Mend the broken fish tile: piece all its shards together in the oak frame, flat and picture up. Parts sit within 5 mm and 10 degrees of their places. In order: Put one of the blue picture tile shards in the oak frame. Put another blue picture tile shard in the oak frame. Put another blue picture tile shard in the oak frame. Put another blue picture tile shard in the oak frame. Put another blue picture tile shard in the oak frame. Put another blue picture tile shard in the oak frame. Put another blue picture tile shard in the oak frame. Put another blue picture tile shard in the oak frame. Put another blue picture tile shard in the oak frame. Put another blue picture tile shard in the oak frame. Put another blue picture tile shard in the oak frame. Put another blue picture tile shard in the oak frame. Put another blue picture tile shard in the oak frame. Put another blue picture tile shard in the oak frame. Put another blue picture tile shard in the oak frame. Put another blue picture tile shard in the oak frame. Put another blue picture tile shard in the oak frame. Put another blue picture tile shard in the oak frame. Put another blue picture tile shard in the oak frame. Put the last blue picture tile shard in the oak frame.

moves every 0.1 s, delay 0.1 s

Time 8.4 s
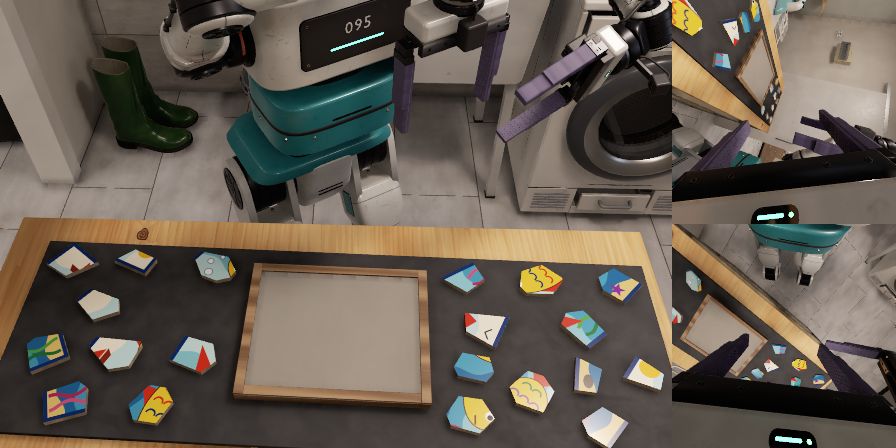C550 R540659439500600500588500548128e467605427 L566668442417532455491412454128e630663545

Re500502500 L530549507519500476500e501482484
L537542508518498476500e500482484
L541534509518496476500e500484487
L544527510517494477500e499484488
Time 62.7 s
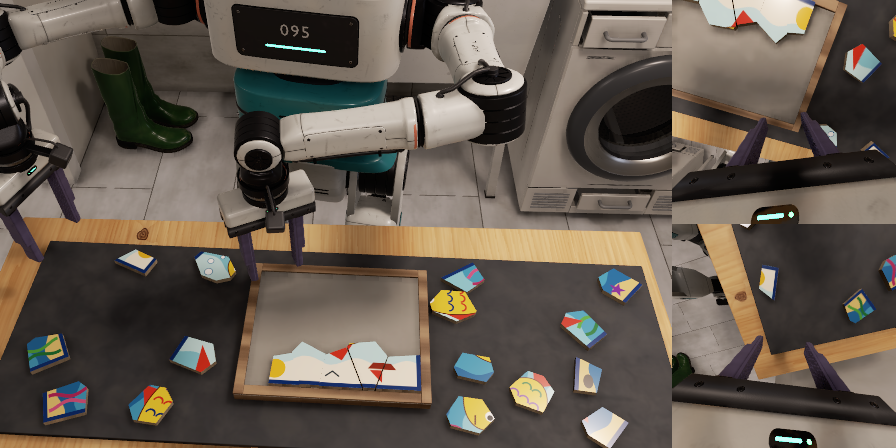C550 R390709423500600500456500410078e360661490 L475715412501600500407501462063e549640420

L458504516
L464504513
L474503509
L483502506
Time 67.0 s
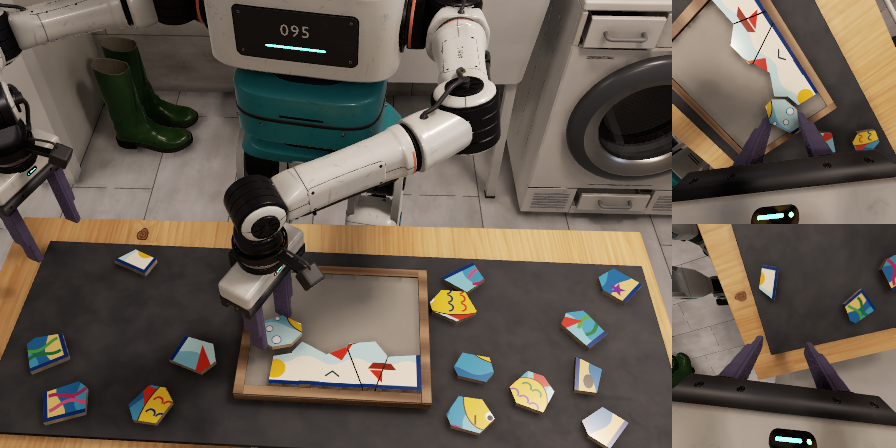C550 R390709423500600500456500410078e360661490 L477715384500600500447500415051e544644419

L499508498
L501504496
L501503497
L500504499500500500510
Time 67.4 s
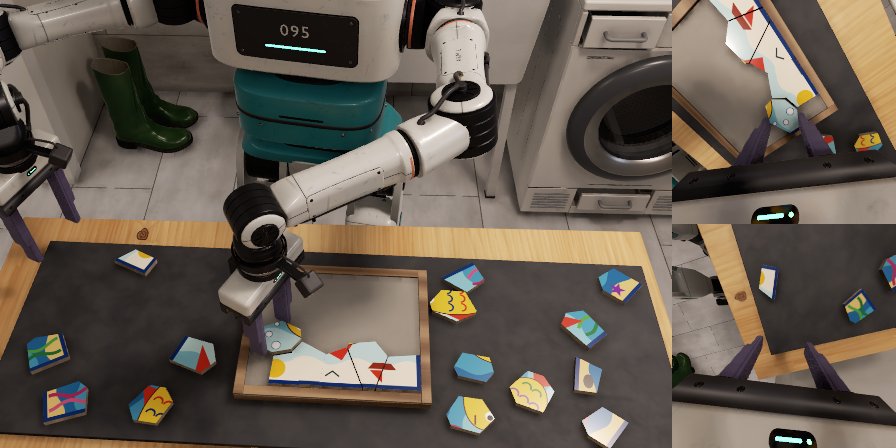C550 R390709423500600500456500410078e360661490 L477718383500600500447500415051e543645419

L500503500500500500505
L500501500
hold
hold
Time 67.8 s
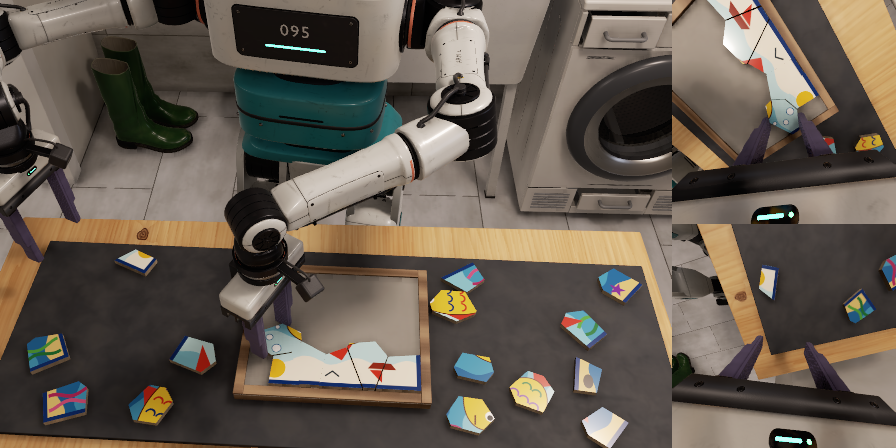C550 R390709423500600500456500410078e360661490 L477719383500600500447500415051e543646419

hold
hold
hold
L500499500
L500495500
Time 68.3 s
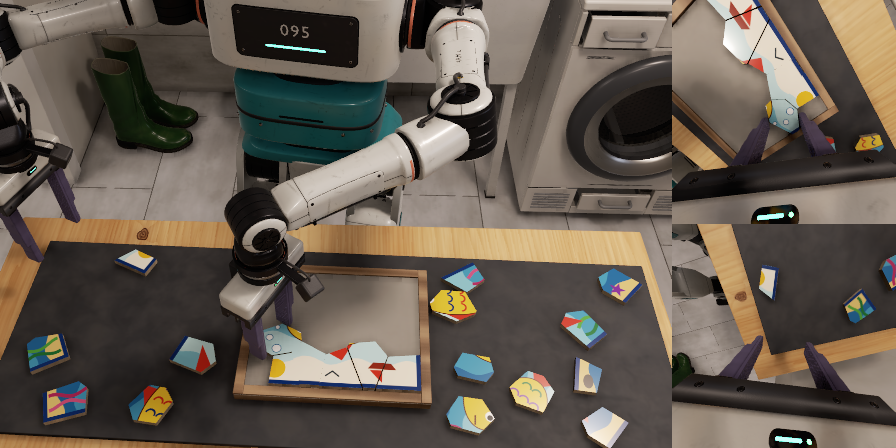C550 R390709423500600500456500410078e360661490 L477719383500600500447500415056e543646419

L501491500500500500495
L506488502500504500500
L514487506500510500500
L525490511500518500500
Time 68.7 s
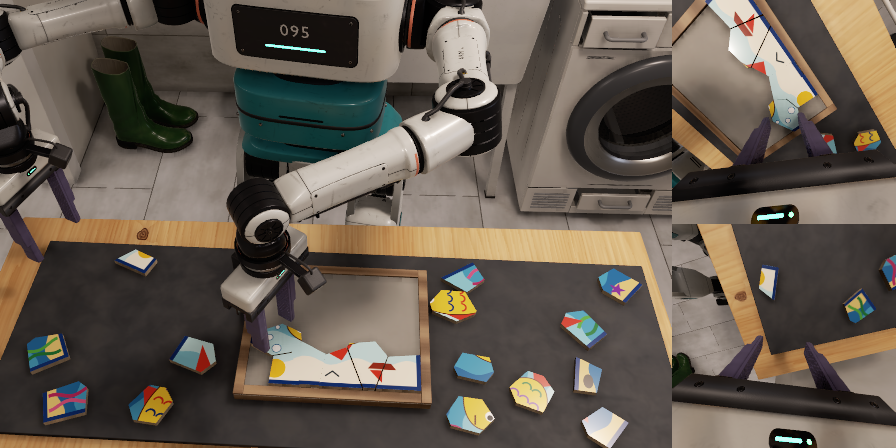C550 R390709423500600500456500410078e360661490 L479715383500600500443500418051e544644419

L535494514500525500500
L543498517500530500500
L548500519500533499500
L549500520501534499500
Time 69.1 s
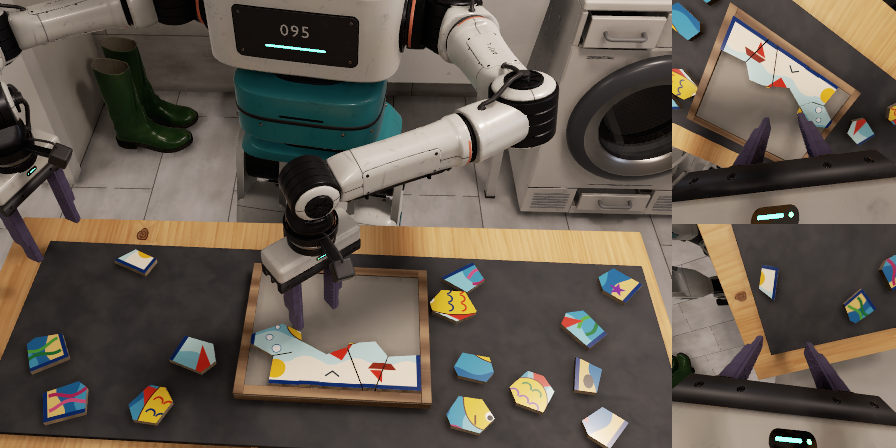C550 R390709423500600500456500410078e360661490 L496713390500600499415499447051e562642420

L549500520501535500500
L549500519501535500500e547502520
L549500519501535499500
L548500520501535499500
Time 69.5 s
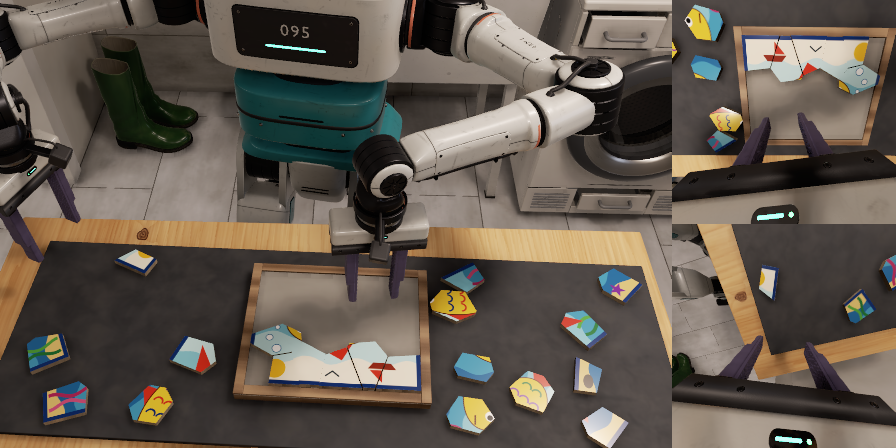C550 R390709423500600500456500410078e360661490 L518713398499600499400499498051e585643427

L549500520501534499500
L549501519501534499500
L548503519501534499500
L543506518501531500500
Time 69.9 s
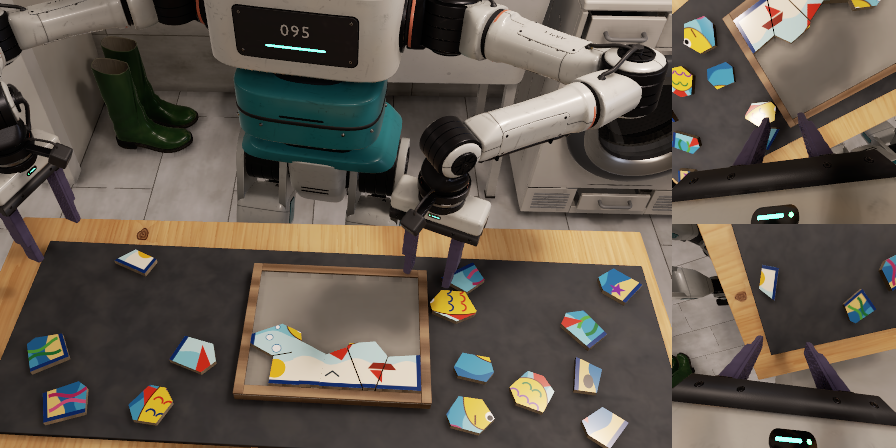C550 R390709423500600500456500410078e360661490 L540713407500600499413500549051e604647441

L536508515500526500500
L526508510500519499500
L517507507501512499500
L510505504501506499500
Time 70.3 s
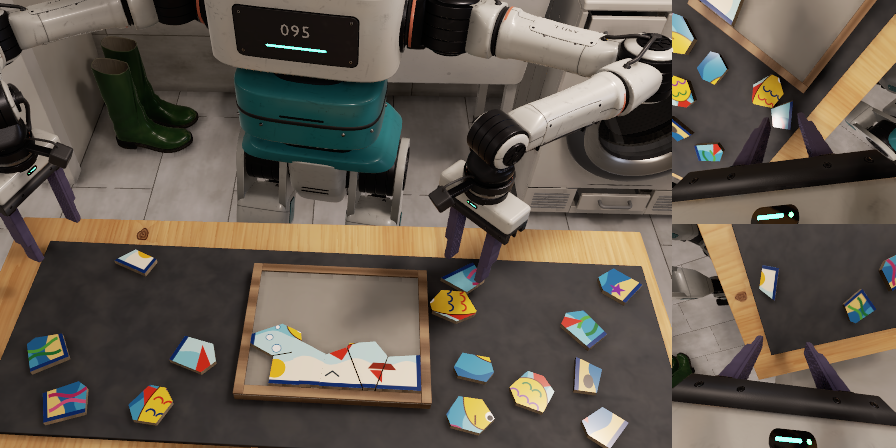C550 R390709423500600500456500410078e360661490 L554716412499600499436500577051e616652454

L504503501500503499500
L501501500500501500500
hold
hold
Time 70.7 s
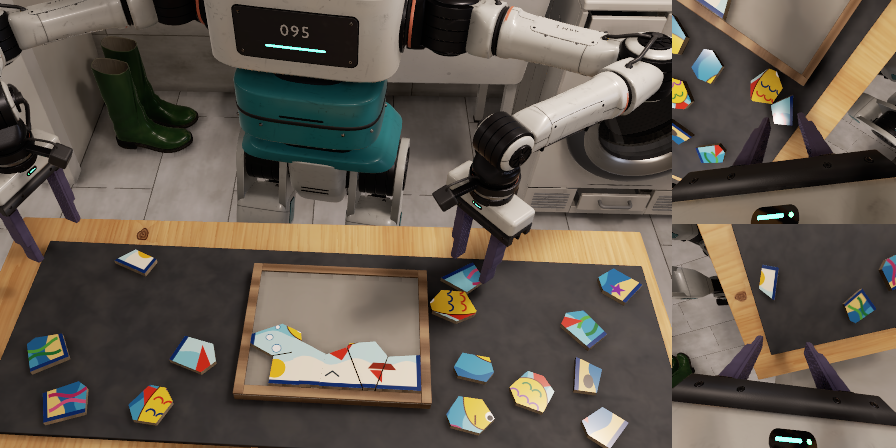C550 R390709423500600500456500410078e360661490 L556717413500600500439500579051e617653457

L501510499
L501519499
L501517500
L500509500500500500482
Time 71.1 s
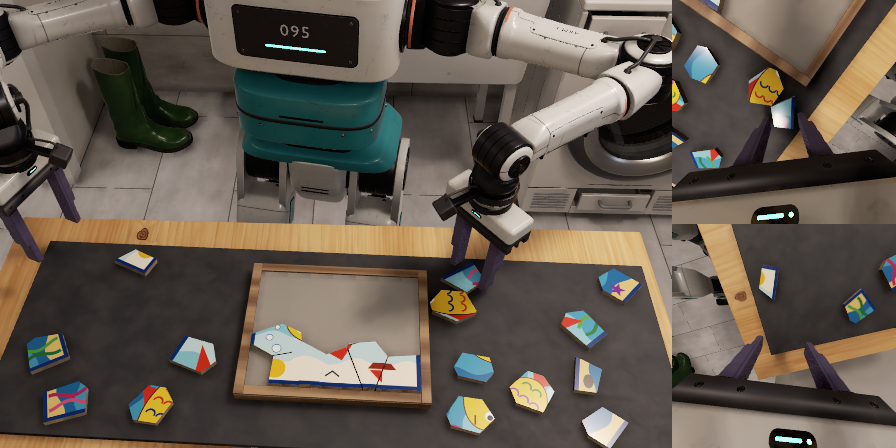C550 R390709423500600500456500410078e360661490 L556722413500600500439500579051e617654457

hold
hold
hold
hold
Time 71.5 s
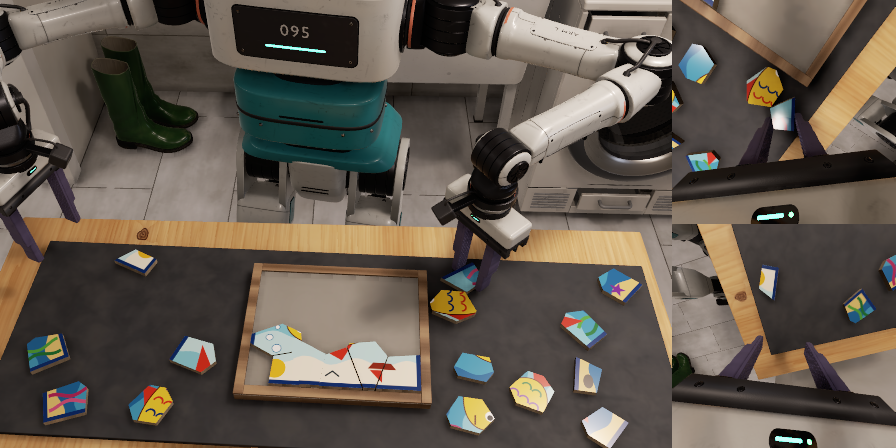C550 R390709423500600500456500410078e360661490 L556724413500600500439500579041e617655457

hold
L500498500
L500491500500500500490
L499482500
L493477498500497500500e494488493
